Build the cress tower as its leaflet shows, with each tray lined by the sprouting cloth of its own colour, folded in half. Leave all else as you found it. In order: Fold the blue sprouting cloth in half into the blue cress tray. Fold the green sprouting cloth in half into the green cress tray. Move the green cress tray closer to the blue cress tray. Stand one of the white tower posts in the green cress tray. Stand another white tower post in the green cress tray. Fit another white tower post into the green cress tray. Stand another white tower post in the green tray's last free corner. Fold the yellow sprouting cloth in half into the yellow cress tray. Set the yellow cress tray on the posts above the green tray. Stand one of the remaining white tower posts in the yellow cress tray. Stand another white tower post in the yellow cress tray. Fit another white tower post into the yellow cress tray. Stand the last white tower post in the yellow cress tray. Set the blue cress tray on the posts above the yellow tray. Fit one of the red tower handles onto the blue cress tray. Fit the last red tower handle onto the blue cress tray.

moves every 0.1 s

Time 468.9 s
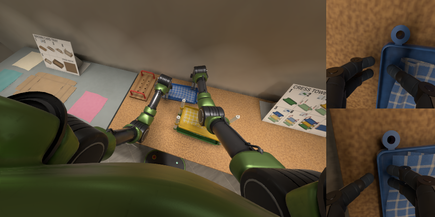C562 R568693404502600494477495403020t500480645i512518646m488518647e559627303 L508693377500599485523515596020t500519645i512483646m488482647e466651292

R500505499 L499506499
hold
hold
hold
hold
Rt500504500i500495500m500495500 Lt500496501i500504501m500506500
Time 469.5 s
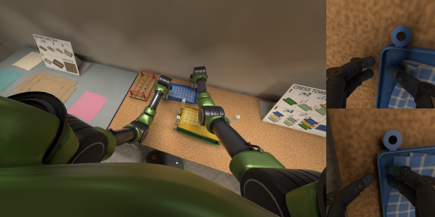C562 R568695404502600494477495403020t500480645i512518646m488518647e559627304 L508695377500599485523515596020t500519645i512483646m488482647e466651292

hold
Rm500495500 Lt500495500i500504500m500506500
Rt500504500i500495500m500495500 Lt500494500i500506500m500506500
Rt500504500i500495500m500495500 Lt500494500i500506500m500506500
Ri500495500m500495500 Lt500494500m500506500
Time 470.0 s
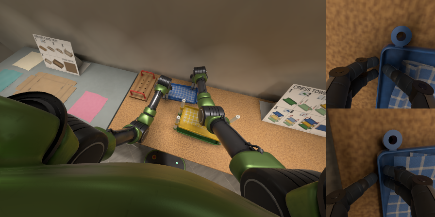C562 R568695404502600494477495403007t500487645i512510647m488511647e559627304 L508695377500599485523515596003t500511646i512490647m488491647e466651292

Rt500504501i500495500m500495500 Lt500494500i500506500m500506500
Rt500504501i500495500m500495500 Lt500498499i500501499m500502499
Rt500504500i500495500m500495500 Lt500492495i500506497m500507496
Rt500501499i500499499m500499499 Lt500485492i500511495m500512494
Rt500508496i500494497m500494497 Lt500481489i500514493m500515492
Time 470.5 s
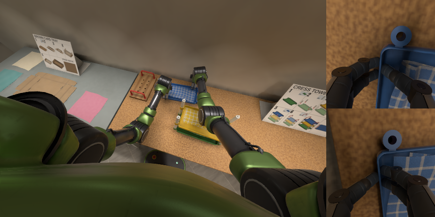C562 R568695404502600494477495403001t500489646i512507647m488507647e559627304 L508695377500599485523515596000t500508645i512493646m488493647e466651292

R500500499t500515492i500489494m500489494 Lt500482491i500513494
Rt500519490i500486493m500486493
Rm500486493
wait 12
R500497498 L500497499
R500493498e500492502 L500493499e501494502
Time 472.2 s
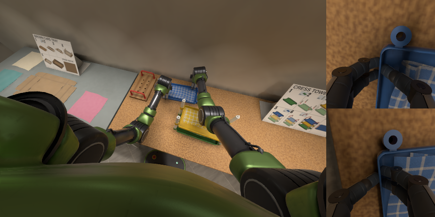C562 R568695404502600494477495403000t500491644i512506646m488506646e559627304 L508695377500599485523515596000t500508645i512493646m488493646e466651291

R500487499t500516492i500486493m500486493e500486503 L500487499e501488501
R499479499e500477503 L500480499e501480501
R499472499e500473503 L500473499e501475502
R499465498e500471502 L500466498e501472502
R500465498e500470502 L500465499e501471503
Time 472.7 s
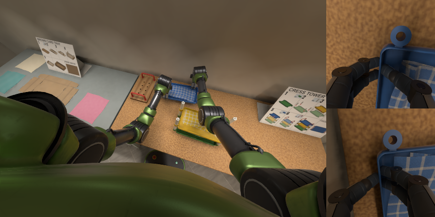C563 R565692406502600494478495403000t500491644i512506646m488506646e557627305 L506692378500599485523515596000t500507645i512493646m488493646e464651293

R500467498e500470502 L500467499e501471502
R500470498e500469503 L500470499e501471502
R500470499e500469503 L500471499e501471502
R500471499e500469503 L500472499e501471502
R500471499e500469503 L500472499e501472502
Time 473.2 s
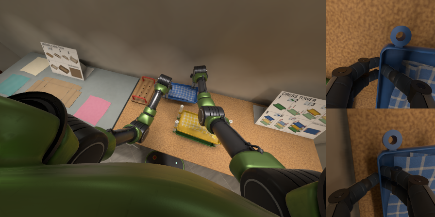C562 R565688405502600494479495402000t500491644i512506646m488506646e558623305 L506688377500599485521515597000t500507645i512493646m488493646e465647291

R500472498e500470503 L500473499e501472502
R500472498e500470503 L500472499e501472502
R500471498e500470503 L500471499e501472502
R499471498e500470503 L500471499e501472502
R499472498e500469503 L500472499e501472502
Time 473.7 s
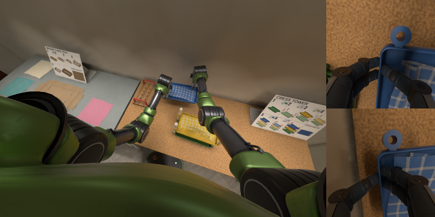C563 R567689405502600494478495403000t500491644i512506646m488506646e559624304 L507689377500599485522515596000t500507645i512493646m488493646e466648292

R499472498e500469503 L500472499e501471502
R499472498e500468503 L500472499e501471502
R500470499e500468503 L500470499e501471502
R500471498e500469503 L500472499e501471502
R500475498e500468504 L500476499e500472501
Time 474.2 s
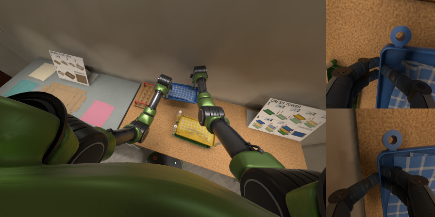C563 R565691399502600494478495403000t500491644i512506646m488506646e557626299 L506691372500599485523515596000t500507645i512493646m488493646e464649287

R500482498e500473504 L500483499e500477501
hold
hold
hold
L500497499
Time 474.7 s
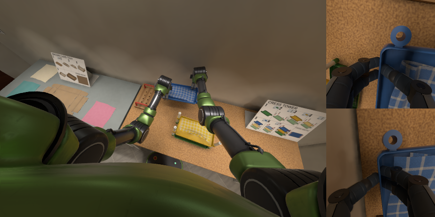C563 R565693406502600494479495402000t500491644i512506646m488506646e558624305 L506693378500599485522515596000t500507645i512493646m488493646e464648292

hold
Lt500484492i500514493m500516492
hold
B499495499
B496483495
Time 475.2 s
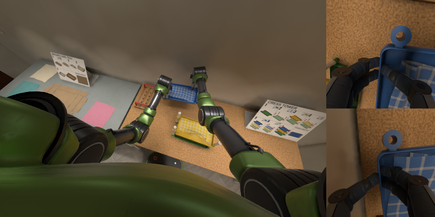C562 R566686402502600494478495403000t500491644i512506646m488506646e558618302 L507686374500599485523515596000t500508645i512493646m488493646e465642289

B491468491
B488455488
B486449486
B486449486
B488457488
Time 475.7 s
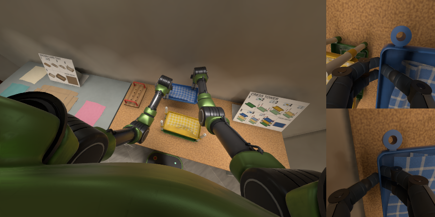C563 R559692404501600494479495402000t500491644i512506646m488506646e552624303 L500691375500599485521515597000t500508645i512493646m488493646e458648290

B492470492
B497487496
hold
hold
R497499500
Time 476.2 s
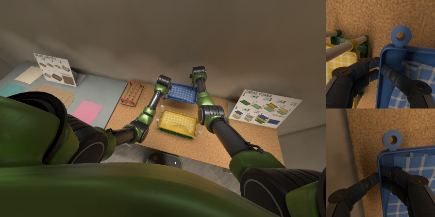C564 R565694400502600494478495403000t500491644i512506646m488506646e557626300 L505695373500599485523515596000t500508645i512493646m488493646e464650287

hold
hold
hold
hold
hold
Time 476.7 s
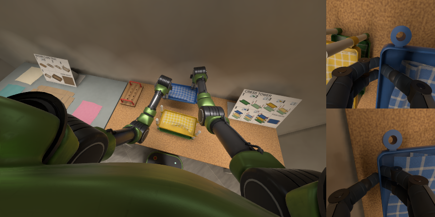C562 R566691404501600494478495403000t500491644i512506646m488506646e557623304 L506691376499599485522515596000t500508645i512493646m488493646e464647291

hold
hold
hold
hold
R501495497 L501496498
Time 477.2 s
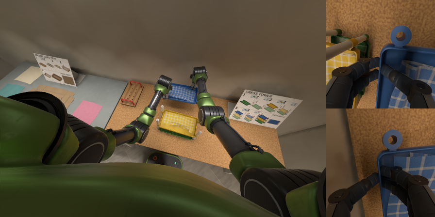C564 R566694400502600494477495403000t500491644i512506646m488506646e558626299 L506694372500599485523515596000t500508645i512493646m488493646e464650287

R501493497 L501493498
R500489497 L500490498
R499486497 L499487497
R499483495 L499484496
R499481493 L499481494
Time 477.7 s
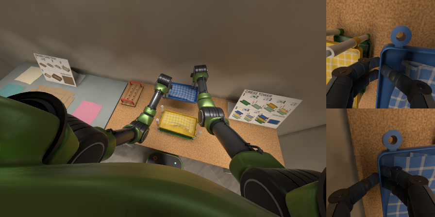C564 R565690399502600494477495403000t500491644i512506646m488506646e557627299 L506690372500599485523515596000t500508645i512493646m488493646e464650287

R499479489 L499478490
R499477486 L499477487
R499476482500501500500 L499477483500501500500
R499478479 L498479480
R498482476 L498482478
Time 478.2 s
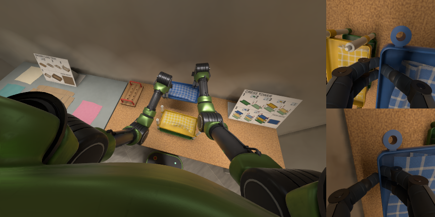C564 R565682394502600494477495403000t500491644i512506646m488506646e557633294 L505682366500599485524515596000t500508645i512493646m488493646e463651285

R498486474500501500500 L497486477500501500500
R498489472 L497489475
R498491471 L497491473
R498493470499501500500 L498493473500501500500
R498496470 L498496472
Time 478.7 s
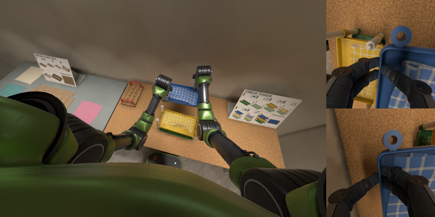C564 R565678384502600495476495403000t500491644i512506646m488506646e557640285 L505678358500599485524514596000t500508645i512493646m488493646e461654279

R498497470500501500500 L497498472499501500500
R498499469500501500500 L497499472499501500500
R498499469 L497499471
R498499468500501500500 L497499471500502500500
R498499468500501500500 L497499470
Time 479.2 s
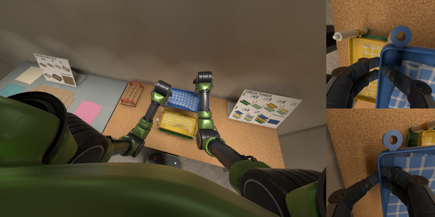C563 R564677374502600495477495403000t500491644i512506646m488506646e558646278 L504677347500599485524515596000t500508645i512493646m488493646e460655272

R498499468500502500500 L497499471
R498499468t500515493i500485493m500485493 L497499471500501500500
R498499468 L497499471
R498499469499501500500 L497499471500501500500
R498499469 L497500471
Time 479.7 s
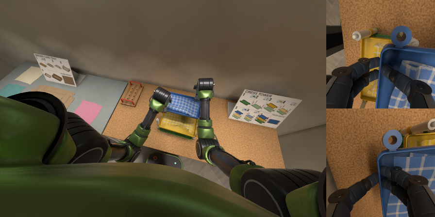C563 R563677362501600495475495403000t500491645i512505646m488505646e558651267 L503677336499599485526514596000t500508645i512493646m488493646e456657264

R498499470 L497500472499501500500
R498500471500501500500 L498500473
R498500472 L498500474499501500500
R498501473500501500500 L497500475500501500500
R498501473500501500500 L497501475500501500500
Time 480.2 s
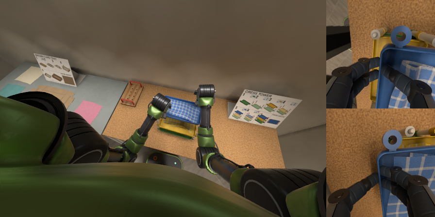C562 R565674353501600494472495404000t500491645i512505646m488505646e559650260 L504674329499599485529515595000t500508645i512493646m488493646e452653261

R498502474 L497502476500501500500
R498503475 L498503477
R499504478500501500500 L498504479500501500500
R499504482 L498504483t500485493
R499505486 L499505487
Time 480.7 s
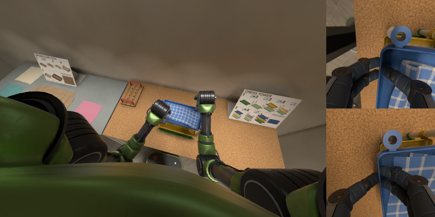C562 R565676344501600494471495405000t500491645i512505646m488505646e559652251 L503675321499599485530515594000t500508645i512493646m488493646e446653255

R499505490 L499505491
R499505493 L499506493
R499504495 L499505495
R500503496
R500502497 L500501498
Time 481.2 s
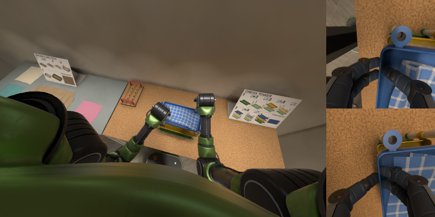C562 R565678342501600494470495405000t500491645i512505646m488505646e559653248 L503678319499599485530515594000t500508645i512493646m488493646e444653253

L500500498
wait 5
R499499499
Li500513494m500517491
hold
hold
L500500499
R500500499 L500501499
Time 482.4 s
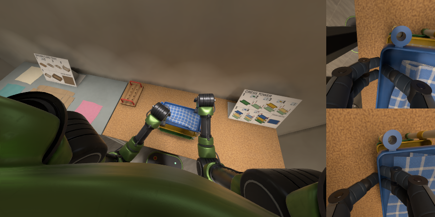C562 R564678342501600494470495405000t500491645i512505646m488505646e559653248 L503678319499599485530515594000t500508645i512493646m488493646e444653253

R500501499 L500502499
R500502498 L500502499
R500502498 L500503499
R500503498 L500503499
R499503499 L500503498
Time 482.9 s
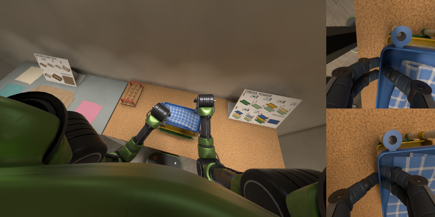C562 R565679342501600494470495405000t500491645i512505646m488505646e559653247 L503679319499599485530515594000t500508645i512493646m488493646e444653252

R499503499 L500503499
R499503499 L500503499
R500503499 L500503499
L500503499
R500502499
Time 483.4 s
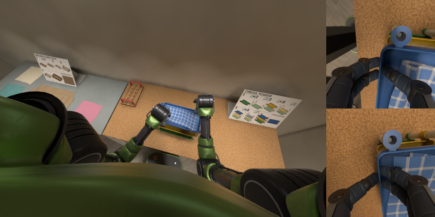C562 R565681342501600494470495405000t500491645i512505646m488505646e559653247 L503681319499599485530515594000t500508645i512493646m488493646e443653252

hold
hold
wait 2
R499499498 L500500499
R499500498
R499501498 L500501499
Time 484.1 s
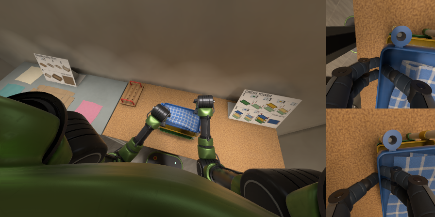C562 R565681342501600494470495405000t500491645i512505646m488505646e559653246 L503681319499599485530515594000t500508645i512493646m488493646e443653252

R499502499 L500502499
R499502499 L500503499
R499502499 L500503499
R499502499 L500502499
R500502499 L500502499
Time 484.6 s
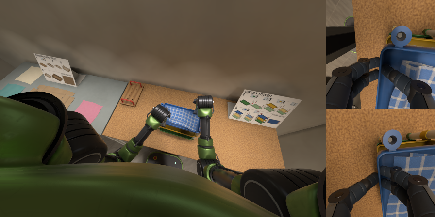C562 R565683342501600494470495405000t500491645i512505646m488505646e559653246 L503683319499599485530515594000t500508645i512493646m488493646e443653251

R500502498 L500502498
R500503498 L500503499
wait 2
Rt500512495i500489495m500489495 L500502499t500489495i500510496m500513494
R499502499t500504498i500496498m500496498 Lt500496498i500504498m500505498
R499501499t500499500i500501500m500501500 L500501499t500501500i500499500m500499500
Rt500498500i500502500m500502500 Lt500502500i500498500m500498500
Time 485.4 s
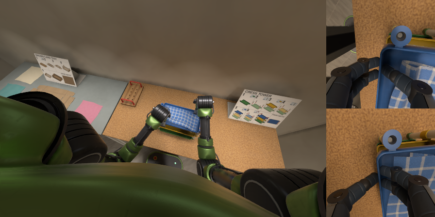C562 R565683342501600495470495405000t500489645i512506646m488506646e559653247 L504683319499599485530515594000t500509645i512492646m488492646e443653252

R500500499t500497500i500503500m500503500 L500500499t500503500i500497500m500497500
R500499499t500496500i500504500m500504500 Lt500505500i500496500m500496500
Rt500491500i500510500m500512500 L499499498t500511501i500491500m500490500
R500497498t500494500 L499498498t500513501m500492500
R500497498m500508500 L499498498t500512501
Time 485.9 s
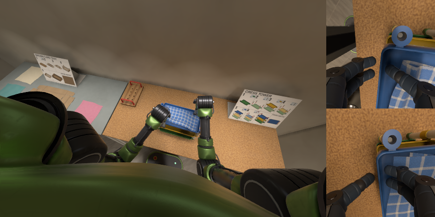C563 R562687340501600494472495404018t500481645i512515646m488517646e558657244 L501686316499599485528515595018t500518645i512483646m488483646e442657247

R500497499i500504501m500503501 L500498499t500509501
Lt500506501
hold
Lt500501501
Lt500500501
Lt500499501
hold
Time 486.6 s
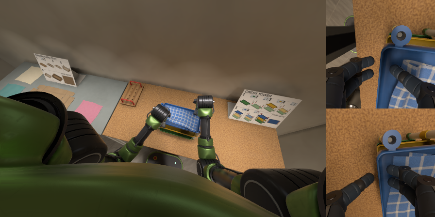C562 R565682342501600494470495405020t500481645i512518647m488518647e559653246 L503682319499599485530515594024t500523646i512482646m488482646e443653252

R499498499 L499499499t500508500i500492500m500492500
R499496499 L499497499t500509500
R499492499 L499493499t500509499m500493500
R500488499 L500489499
R500486498 L500488499t500499499
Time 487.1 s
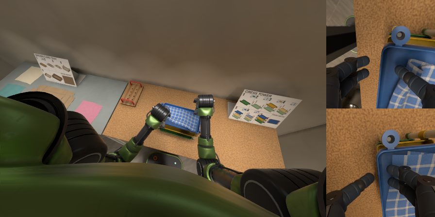C562 R564680342501600494470495405020t500481645i512518647m488518647e559653247 L503680319499599485530515594041t500532645i512474646m488474646e443653252

R501486498 L500490498t500496500
R501486498 L500492499
R503484498 L499492499
R506483497500503500500 L498492499
R511485495500507500500 L498490500
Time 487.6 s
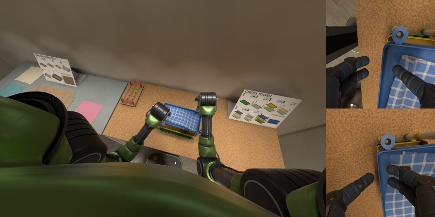C562 R566674341501600494469495405020t500481645i512518647m488518647e559653249 L503676319499599485530515594037t500528645i512474646m488474646e444653253

R519489490501511500500 L497490500
R528492485502515500500 L497490501
R537494479503517499500 L496492501501499500500
R545496474502518499500 L495493501501497500500
R551496470502518499500 L494494502502494500500
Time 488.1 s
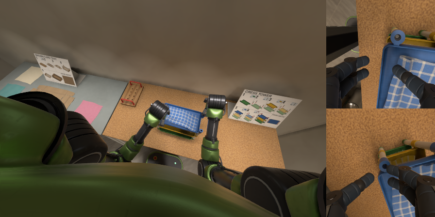C562 R579671335500600497450498414020t500481645i512518647m488518647e560653245 L502673320499599485528514595037t500528645i512474646m488474646e445653254

R555497468502518500500 L493495502503493500500
R556498467502518500500 L493496503503492501500
R556498467502518500500 L492497504503492501500
R554499467502518499500 L491497505503492501500
R552499467501517499500 L489497506503492500500
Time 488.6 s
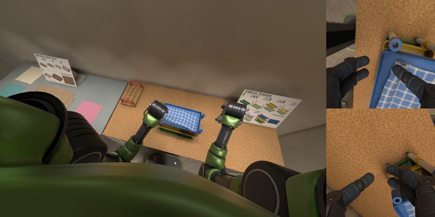C562 R601670322499600500430500429020t500481645i512518647m488518647e560653239 L499672322500599489517511598037t500528645i512474646m488474646e444653253

R550501466500517499500 L489497507503492500500
R550501465500516499500 L488497507503492500500
R550502465500516499500 L487497508503492501500
R550502464500516499500 L486498508503492501500
R550503462500516499500 L486498509503492501500
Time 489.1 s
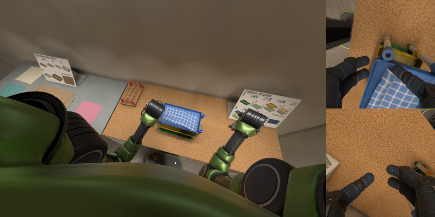C562 R622671308500600501415500447020t500481645i512518647m488518647e560653237 L494671326500600493506507600037t500528645i512474646m488474646e444653252

R551504461500516499500 L485498510503493501500
R551505459499516499500 L484498511503493501500
R551506458499516499500 L483498511503492500500
R551506457499516500500 L483499511503492500500
R552507456500516500500 L483499511503493500500
